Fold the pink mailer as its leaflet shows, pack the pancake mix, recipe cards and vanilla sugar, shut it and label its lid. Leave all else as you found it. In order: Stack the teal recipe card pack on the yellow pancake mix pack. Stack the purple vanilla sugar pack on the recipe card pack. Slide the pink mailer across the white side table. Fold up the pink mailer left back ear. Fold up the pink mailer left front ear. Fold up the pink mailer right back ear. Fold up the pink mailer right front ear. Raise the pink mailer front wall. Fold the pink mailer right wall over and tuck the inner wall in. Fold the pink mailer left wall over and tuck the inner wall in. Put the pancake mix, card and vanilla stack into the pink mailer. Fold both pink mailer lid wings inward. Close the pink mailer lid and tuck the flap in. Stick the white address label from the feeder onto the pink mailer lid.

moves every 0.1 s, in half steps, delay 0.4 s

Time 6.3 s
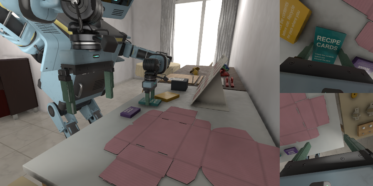C518 R471534341500600499447500415110e397462350 L517579463500600500462500408080e546527534

L567490557500426498500
L567492559502424498500
L565492557502424500500e484480569
L563492555500428500500e481480563
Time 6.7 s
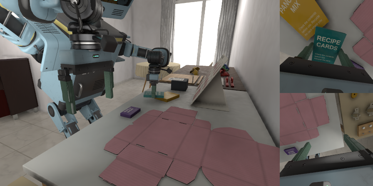C518 R471534341500600499447500415110e397462350 L525570470500600500491500400080e547522541

L554492545500442500500e483486551
L540494534500456500500e488490533
L521498517500476498500
L508498506502492498500
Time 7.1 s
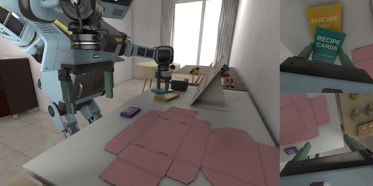C518 R471534341500600499447500415110e397462350 L539569482500600500545500411080e543519557

hold
L500500500500500500500
hold
hold
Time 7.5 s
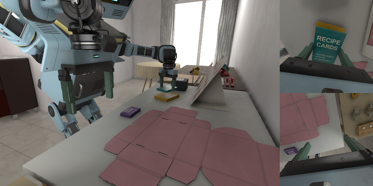C518 R471534341500600499447500415110e397462350 L546568488500600500568500426080e540517565

L500510500
L500522500
L498530500
L498528500
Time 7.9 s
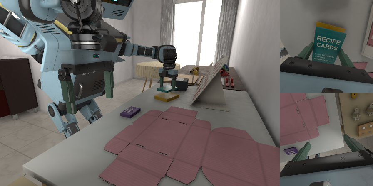C518 R471534341500600499447500415110e396462350 L546568488500600500568500427080e540517565

L500524500
L500520500
L500512500
L500506500500500500511
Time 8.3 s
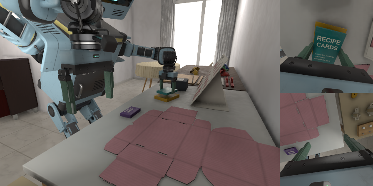C518 R471534341500600499447500415110e396462350 L546572488500600500568500427080e540518565

hold
hold
hold
hold
